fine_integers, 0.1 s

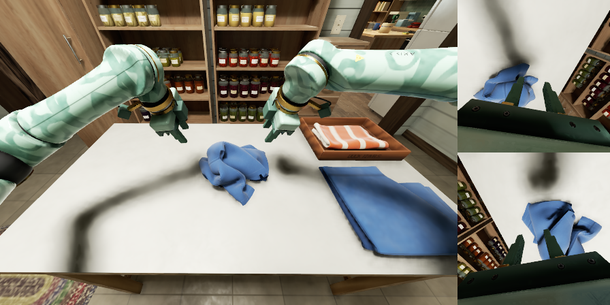R 587 -120 163, 37 14 -92, -93 -1 -38, 40. L 582 138 163, 37 -14 -92, 93 2 37, 39. Base. Head 0 43. Camera 204 1 435, 73 0 -68, 0 -100 0
58728,-12003,16250,-19893,19147,-2424,4049,58162,13758,16318,19635,19409,2297,3907,0,0,0,-8,7517

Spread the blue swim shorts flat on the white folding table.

58734,-12111,16235,-19885,19141,-2407,4049,58166,13666,16331,19644,19415,2314,3907,-161,2561,14,-15,7516
